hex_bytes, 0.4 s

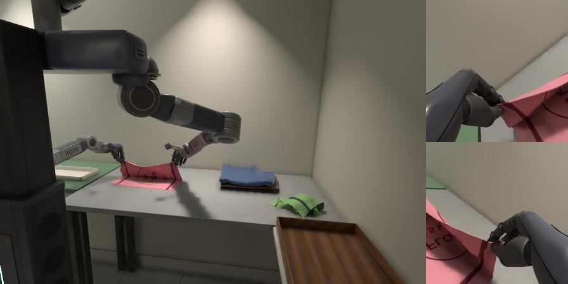R -191 373 1196, -33 88 35, -20 -42 88, 0, tips 17 52 120, 26 56 125, 4 51 124, -13 50 122, -28 52 109. L -492 374 1248, 19 90 40, -29 44 -85, 0, tips 14 -42 124, 22 -49 125, 6 -48 126, -13 -47 122, -28 -49 109. Base. Camera 1259, 0 21 98, 100 -2 0

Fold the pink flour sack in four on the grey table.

85C69087A7757CE779FFF80080080080080080080080080080080080080080080082996686089E80C822FF1800800800800800800800800800800800800800800800800800800
